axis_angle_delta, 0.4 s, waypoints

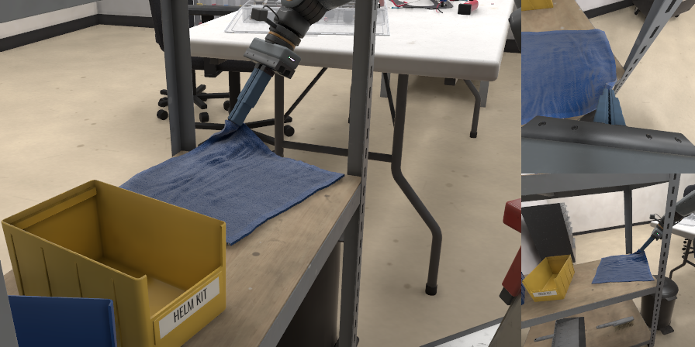R 610 492 638, -5 59 -81, 100 9 0, 2. Camera -504 954 1039, 83 -38 -40, -42 -91 -1

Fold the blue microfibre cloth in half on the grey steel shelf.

position: -3.2 -1.3 3.4; rotation: 0.03 -0.01 1.00 18.1; gripper: 0.0
